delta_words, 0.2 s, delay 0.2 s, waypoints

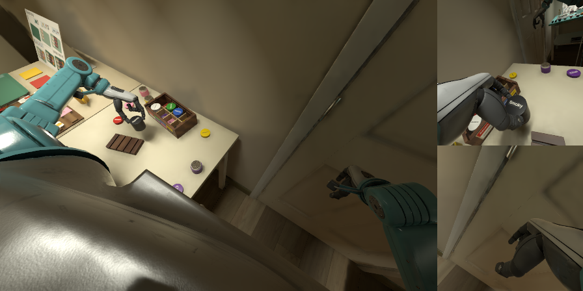R 371 478 154, 0 100 1, 61 -1 80, 33, tips 16 14 124, 15 79 125, 6 44 74. L -343 477 440, 12 94 -33, -94 0 -33, 27, tips 15 -18 124, 14 -75 126, 6 -45 63. Base. Head 31 57. Camera 621, 0 84 54, 100 0 0

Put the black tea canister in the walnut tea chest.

R right 0 close 1t500500500i500500500m500500500 L left 1 close 15t501487498i501513498m500500500 B499500489
